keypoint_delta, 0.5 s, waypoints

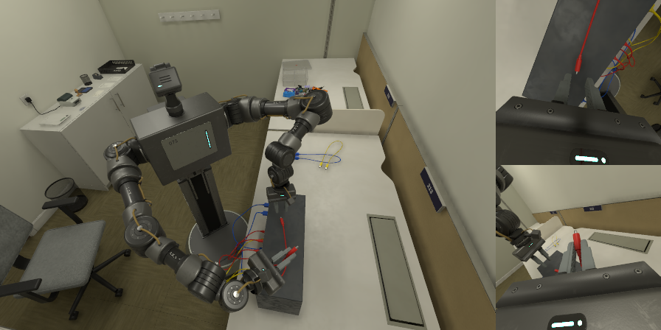R 66 707 306, 79 16 59, 57 15 -81, 11. L 68 844 562, 1 99 -12, -99 0 -11, 27. Base. Camera 1127, -6 71 70, 100 9 0

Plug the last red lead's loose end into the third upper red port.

R500500500507502490494499508 L500569495501499500501499501 B500500500
